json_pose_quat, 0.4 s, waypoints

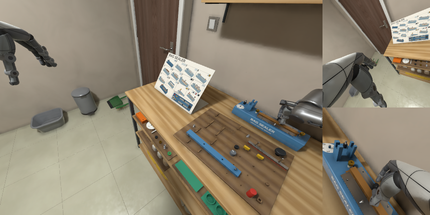R 662 -613 74, 1 -2 -100, 88 -48 2, 12, tips 16 31 122, 18 72 124, 7 47 79, -11 43 70. L 472 399 414, 0 0 -100, -100 0 0, 104, tips 9 10 133, 25 -112 135, 6 -113 135, -11 -113 131. Base. Camera 138 4 572, 76 5 -65, 6 -100 0
{"right": {"position": [0.662, -0.613, 0.074], "rotation": [0.011, 0.860, 0.511, -0.004], "gripper": 0.012, "thumb": [0.016, 0.031, 0.122], "index": [0.018, 0.072, 0.124], "middle": [0.007, 0.047, 0.079], "ring": [-0.011, 0.043, 0.070]}, "left": {"position": [0.472, 0.399, 0.414], "rotation": [0.001, 0.707, -0.707, -0.001], "gripper": 0.104, "thumb": [0.009, 0.010, 0.133], "index": [0.025, -0.112, 0.135], "middle": [0.006, -0.113, 0.135], "ring": [-0.011, -0.113, 0.131]}, "base": [0.000, 0.000, 0.000]}

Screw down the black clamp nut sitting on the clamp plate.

{"right": {"position": [0.664, -0.616, 0.075], "rotation": [0.009, 0.657, 0.754, 0.009], "thumb": [0.017, 0.030, 0.122], "index": [0.018, 0.071, 0.124]}, "left": {"position": [0.473, 0.399, 0.414]}}
